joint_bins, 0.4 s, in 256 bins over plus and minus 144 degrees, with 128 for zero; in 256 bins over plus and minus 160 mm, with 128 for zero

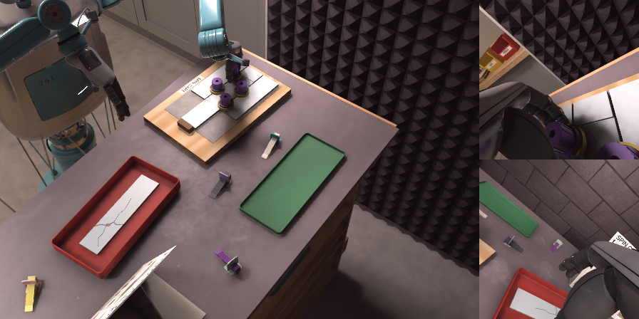R joints 129 18 -80 96 -98 98 -103, 509 -27 250, 0 0 -100, 100 0 0, 96, tips 15 -12 123, 21 106 124, 4 106 125. L joints 129 45 -126 95 97 -110 162, 480 384 50, -2 1 -100, 52 -85 -2, 40, tips 15 -16 124, 24 -71 125, 7 -71 125. Torso joints 224. Base. Camera 1367 -391 1130, -46 41 -79, 69 72 -3

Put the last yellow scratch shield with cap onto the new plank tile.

128 128 128 128 128 128 128 255 128 128 128 128 128 128 128 128 128 128 128 128 128 128 128 128 67 128 136 129 128 125 129 128 124 129 128 128 128 128
